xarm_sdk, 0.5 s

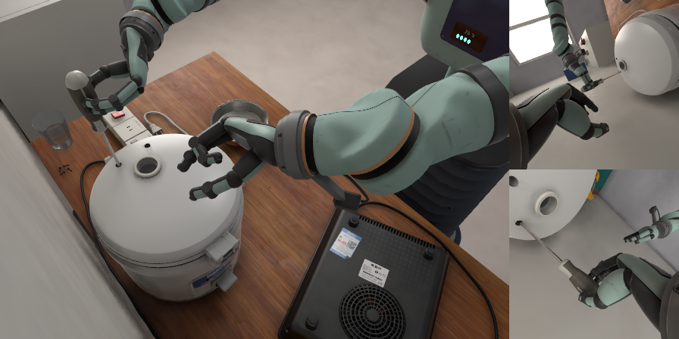R 747 -271 399, 99 -6 -12, 6 100 -3, 23, tips 14 20 105, 20 56 106, 5 55 105. L 723 -47 428, 85 -25 -47, 28 96 0, 15, tips 13 -20 104, 13 -59 105, 5 -37 62. Camera 834 185 778, -39 -45 -80, -76 65 1
right.set_servo_cartesian([746.5, -270.6, 399.2, -165.8, 82.7, -169.1])
right.set_gripper_position(244)
right.move_thumb(14.0, 19.6, 104.5)
right.move_index(19.8, 55.6, 105.5)
right.move_middle(4.5, 55.1, 104.8)
left.set_servo_cartesian([723.0, -47.1, 427.5, 180.0, 62.1, 163.6])
left.set_gripper_position(162)
left.move_thumb(12.8, -19.9, 104.4)
left.move_index(12.6, -59.0, 105.0)
left.move_middle(5.0, -36.8, 62.5)

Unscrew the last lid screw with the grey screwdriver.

right.set_servo_cartesian([753.1, -265.2, 397.9, -157.3, 81.1, -179.1])
right.set_gripper_position(89)
right.move_thumb(15.1, 37.6, 99.5)
right.move_index(19.1, 45.3, 102.7)
right.move_middle(5.2, 48.5, 102.6)
left.set_servo_cartesian([723.8, -47.0, 426.7, 180.0, 62.1, 163.6])
left.set_gripper_position(159)
left.move_thumb(13.0, -19.9, 104.4)
left.move_index(12.4, -59.2, 105.0)
left.move_middle(5.0, -36.7, 62.8)
